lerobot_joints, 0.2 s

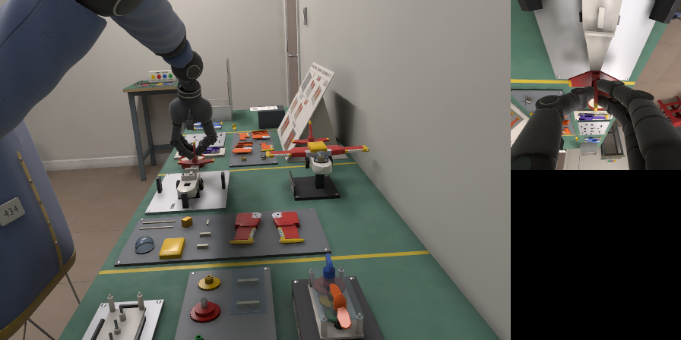R joints 128 8 -98 115 -43 28 30, 487 298 80, -10 41 -91, -99 -8 8, 0, tips 0 -12 176, 15 10 178, -15 10 178. Torso joints 341. Base. Camera 728 -858 398, -6 95 -32, 100 4 -6
{"j1.pos": 128.4, "j2.pos": 8.4, "j3.pos": -97.7, "j4.pos": 114.6, "j5.pos": -43.2, "j6.pos": 27.9, "j7.pos": 30.2, "grip.pos": 0, "thumb_x.pos": 0.0, "thumb_y.pos": -12.1, "thumb_z.pos": 175.6, "index_x.pos": 15.2, "index_y.pos": 10.3, "index_z.pos": 177.6, "middle_x.pos": -15.2, "middle_y.pos": 10.2, "middle_z.pos": 177.6, "t1.pos": 340.9, "forward.pos": 0.0, "left.pos": 0.0, "turn_left.pos": 0.0}

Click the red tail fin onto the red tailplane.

{"j1.pos": 128.1, "j2.pos": 8.3, "j3.pos": -97.9, "j4.pos": 114.7, "j5.pos": -43.1, "j6.pos": 27.5, "j7.pos": 30.1, "grip.pos": 0, "thumb_x.pos": 0.0, "thumb_y.pos": 8.9, "thumb_z.pos": 164.6, "index_x.pos": 15.2, "index_y.pos": -7.7, "index_z.pos": 169.1, "middle_x.pos": -15.2, "middle_y.pos": -7.8, "middle_z.pos": 169.1, "t1.pos": 340.9, "forward.pos": 0.0, "left.pos": -0.1, "turn_left.pos": 0.0}
